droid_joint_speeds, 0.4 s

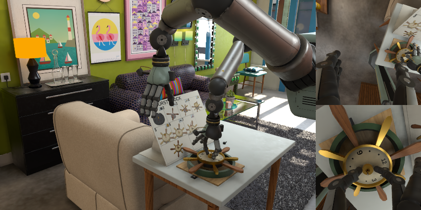R joints 100 -9 -128 94 -51 5 -144, 429 65 69, 2 -1 -100, 92 -40 2, 26, tips 0 -24 145, 23 102 129, 0 21 146, -23 102 130. L joints 147 51 -142 110 -76 28 -128, 478 365 351, 0 0 -100, 9 -100 0, 126, tips 0 76 145, 23 -74 147, 0 -74 147, -23 -74 147. Torso joints 802. Base. Camera -109 1091 640, 61 -74 -29, -77 -64 1

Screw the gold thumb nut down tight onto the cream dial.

[-0.18, 0.09, 0.23, -0.09, -0.31, -0.08, 1.27, 0.95, 0.000, 0.015, -0.006, 0.000, -0.015, 0.013, 0.000, -0.025, -0.010, 0.000, -0.014, 0.012, 0.00, 0.00, 0.00, 0.00, 0.00, 0.00, 0.00, 0.00, 0.000, 0.000, 0.000, 0.000, 0.000, 0.000, 0.000, 0.000, 0.000, 0.000, 0.000, 0.000, 0.000, 0.000, 0.000, 0.000]
